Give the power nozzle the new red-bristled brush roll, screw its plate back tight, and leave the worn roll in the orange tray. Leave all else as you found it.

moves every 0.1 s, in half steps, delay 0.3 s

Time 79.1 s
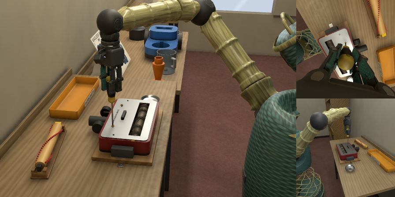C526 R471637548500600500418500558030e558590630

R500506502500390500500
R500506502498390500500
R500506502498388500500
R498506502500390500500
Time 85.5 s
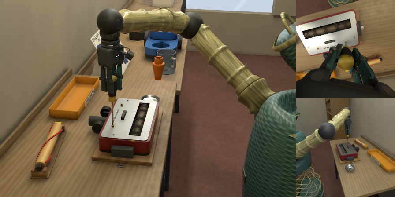C526 R471636548499600500454500411030e548606636

R500506502500466500500
hold
hold
R500496500e504490496
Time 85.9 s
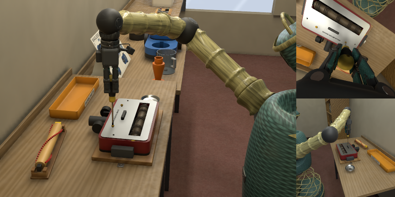C526 R471636548499600500508500400030e545611637

R500488500502504500500e513474493
R500488500502530500500e521460490
R502492498500560500500e523462492
R502498500500576500500
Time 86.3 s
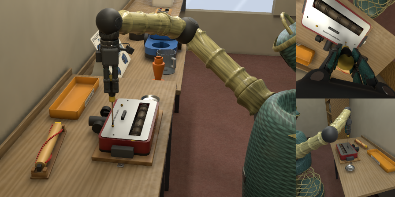C526 R470635548500600500504500400030e546609636

R500500500500588500500
R500498498500602500500
R502496498502608500500
R502498498502608500500
